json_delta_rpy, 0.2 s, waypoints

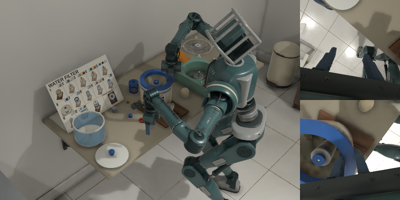R 366 -13 923, 0 -1 -100, -96 -27 0, 25. L 339 398 925, 1 0 -100, 0 -100 0, 64. Base. Camera -133 1730 2297, 26 -72 -64, -94 -34 0

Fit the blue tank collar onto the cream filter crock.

{"right": {"position": {"x": 0.1, "y": 0.1, "z": 0.6}, "rotation": {"roll": 0.0, "pitch": -0.2, "yaw": 0.0}, "grip": 0.16}, "base": {"forward": 0.0, "left": 0.2, "turn_left": 0.0}}
